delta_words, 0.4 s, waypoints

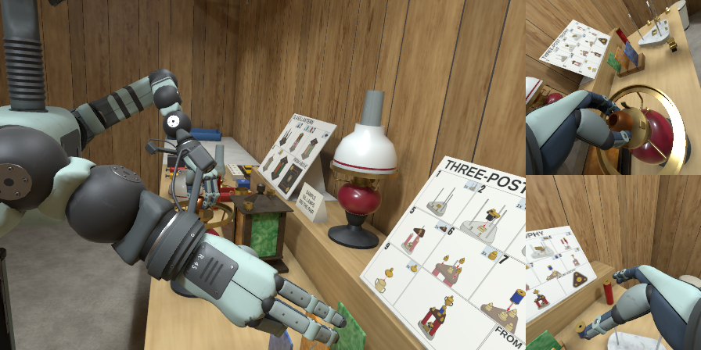R 49 203 305, 68 57 46, 58 -2 -82, 81, tips 12 -10 103, 20 89 104, 5 90 105, -8 34 55. L -131 283 794, -2 100 -6, -86 1 51, 31, tips 13 -17 104, 20 -60 105, 5 -60 105, -9 -35 47. Base. Camera 502, 2 25 97, 100 -8 0

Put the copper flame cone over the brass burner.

R right 0t500500500i501500500m500500500r500500500 L down 11 close 15t502483496i499510498m500508498r500500500 B500500500
